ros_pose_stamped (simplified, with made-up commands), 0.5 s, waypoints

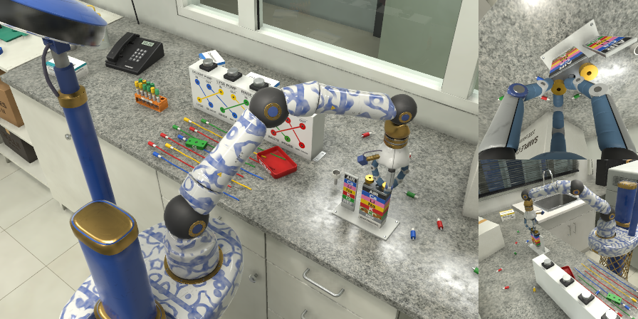R 512 -328 1055, 0 0 -100, 90 43 0, 19, tips 0 -17 147, 16 10 146, -14 8 146. Base. Camera -530 -692 2036, 58 50 -64, 62 -78 -5
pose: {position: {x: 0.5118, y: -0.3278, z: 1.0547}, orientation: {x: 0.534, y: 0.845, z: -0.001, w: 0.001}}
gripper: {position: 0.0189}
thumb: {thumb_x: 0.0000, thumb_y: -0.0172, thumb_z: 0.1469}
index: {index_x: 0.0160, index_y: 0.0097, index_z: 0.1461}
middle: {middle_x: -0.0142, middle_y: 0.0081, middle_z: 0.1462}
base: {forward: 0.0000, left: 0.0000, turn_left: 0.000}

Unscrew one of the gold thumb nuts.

pose: {position: {x: 0.5120, y: -0.3263, z: 1.0561}, orientation: {x: 0.000, y: 1.000, z: -0.002, w: -0.001}}
gripper: {position: 0.0040}
thumb: {thumb_x: 0.0000, thumb_y: -0.0028, thumb_z: 0.1408}
index: {index_x: 0.0020, index_y: -0.0034, index_z: 0.1371}
middle: {middle_x: 0.0038, middle_y: 0.0012, middle_z: 0.1372}
base: {forward: 0.0001, left: 0.0000, turn_left: 0.000}
